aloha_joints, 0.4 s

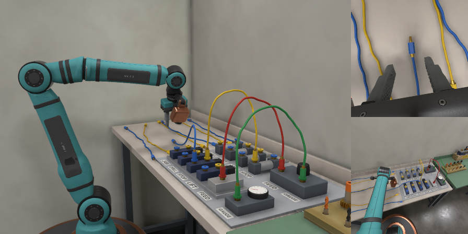R joints -12 -22 119 18 83 77, 409 146 107, -6 31 -95, 92 38 7, 50. Camera 444 -1340 453, -2 98 -21, 100 1 -2
[-0.211, -0.385, 2.082, 0.320, 1.442, 1.335, 0.46]

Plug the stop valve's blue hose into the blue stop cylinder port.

[-0.255, -0.355, 2.119, 0.361, 1.401, 1.451, 0.46]
